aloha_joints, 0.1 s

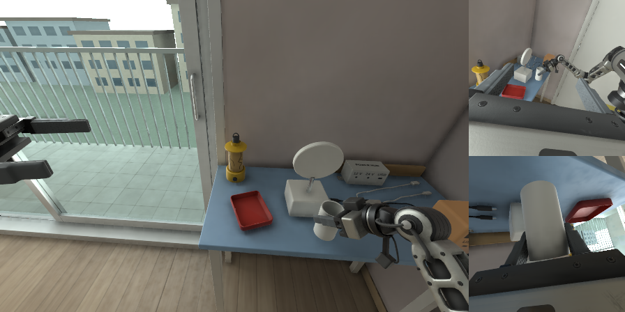R joints 8 26 -2 110 -132 70 -23, 502 -217 101, 61 43 -66, -58 82 0, 58. L joints 12 38 37 119 -56 90 -32, 338 266 399, 30 -95 -7, -95 -30 1, 110. Torso joints 404. Base. Head 5 34. Camera 128 8 535, 82 7 -56, 9 -100 0
[0.212, 0.669, 0.652, 2.083, -0.977, 1.575, -0.560, 1.00, 0.145, 0.453, -0.042, 1.912, -2.310, 1.214, -0.401, 0.52, 0.404, 0.000, 0.000, 0.000, 0.087, 0.596]

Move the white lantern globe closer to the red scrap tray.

[0.211, 0.668, 0.652, 2.083, -0.977, 1.575, -0.560, 1.00, 0.198, 0.416, -0.138, 1.893, -2.303, 1.233, -0.438, 0.49, 0.404, 0.000, 0.000, 0.000, 0.087, 0.596]
